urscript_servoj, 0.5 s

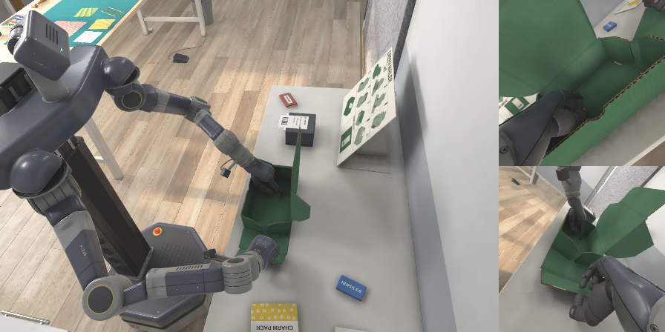R joints 38 67 -73 57 104 -70 -68, 587 -157 45, 4 16 -99, 24 96 16, 7, tips 19 25 104, 19 51 106, 6 43 71, -10 40 63, -21 40 57. L joints 44 49 -83 97 22 -67 43, 544 121 5, 8 -2 -100, -99 12 -8, 0, tips 33 -78 94, 29 -110 121, 5 -40 64, -10 -38 59, -22 -37 55. Torso joints 518. Base. Camera 726 -608 973, -20 64 -74, 97 21 -8
servoj([0.6686, 1.1766, -1.2804, 0.9965, 1.8193, -1.2240, -1.1905]) # right
rq_move(236) # right
set_thumb([0.019, 0.025, 0.104]) # right
set_index([0.019, 0.051, 0.106]) # right
set_middle([0.006, 0.043, 0.071]) # right
set_ring([-0.010, 0.040, 0.063]) # right
set_little([-0.021, 0.040, 0.057]) # right
servoj([0.7642, 0.8479, -1.4482, 1.6844, 0.3867, -1.1758, 0.7553]) # left
rq_move(255) # left
set_thumb([0.033, -0.078, 0.094]) # left
set_index([0.029, -0.110, 0.121]) # left
set_middle([0.005, -0.040, 0.064]) # left
set_ring([-0.010, -0.038, 0.059]) # left
set_little([-0.022, -0.037, 0.055]) # left
set_torso([0.518])
set_base([0.000, 0.000, 0.0000])

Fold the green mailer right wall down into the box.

servoj([0.6911, 1.1103, -1.2341, 1.0304, 1.9058, -1.1801, -1.2437]) # right
rq_move(253) # right
set_thumb([0.017, 0.030, 0.105]) # right
set_index([0.019, 0.049, 0.105]) # right
set_middle([0.006, 0.043, 0.070]) # right
servoj([0.7308, 0.8623, -1.4484, 1.6398, 0.4469, -1.2068, 0.7292]) # left
set_thumb([0.033, -0.078, 0.095]) # left
set_index([0.028, -0.080, 0.127]) # left
set_ring([-0.010, -0.037, 0.059]) # left
set_torso([0.516])
set_base([0.000, 0.000, 0.0002])
